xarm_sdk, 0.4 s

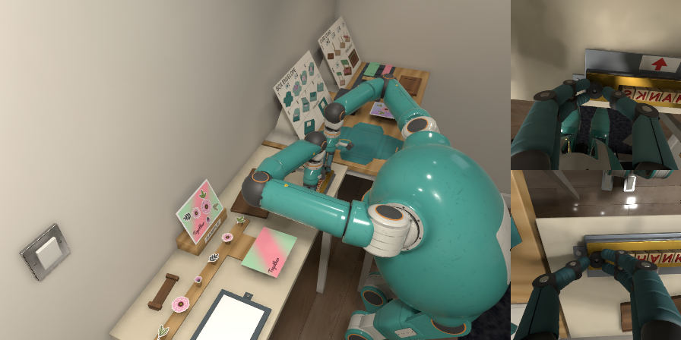R 378 -214 47, 0 3 -100, -9 100 3, 16, tips 0 -17 144, 12 15 146, -12 16 146. L 367 -18 44, -1 3 -100, 9 -100 -3, 16, tips 0 17 145, 12 -16 146, -12 -16 146. Base. Camera 23 935 976, 40 -67 -62, -87 -49 -3
right.set_servo_cartesian([378.0, -213.6, 47.0, 178.4, 0.3, -174.9])
right.set_gripper_position(106)
right.move_thumb(0.0, -17.2, 144.5)
right.move_index(11.5, 15.4, 145.9)
right.move_middle(-11.5, 15.9, 146.2)
left.set_servo_cartesian([366.6, -18.3, 44.1, -178.0, 0.3, 5.3])
left.set_gripper_position(110)
left.move_thumb(0.0, 17.2, 144.8)
left.move_index(11.5, -16.4, 146.1)
left.move_middle(-11.5, -16.2, 146.1)
base.move(0.0, 0.0, 0.0)

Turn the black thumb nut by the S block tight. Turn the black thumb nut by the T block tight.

right.set_servo_cartesian([376.3, -213.4, 47.0, 177.6, -0.2, -228.7])
right.set_gripper_position(5)
right.move_thumb(0.0, -13.2, 143.5)
right.move_index(11.5, 12.4, 144.9)
right.move_middle(-11.5, 12.0, 145.2)
left.set_servo_cartesian([365.1, -17.2, 45.1, -178.3, 0.3, -48.2])
left.set_gripper_position(10)
left.move_thumb(0.0, 11.9, 142.9)
left.move_index(11.5, -11.5, 144.5)
left.move_middle(-11.5, -13.2, 145.2)
base.move(0.0, 0.2, 0.0)
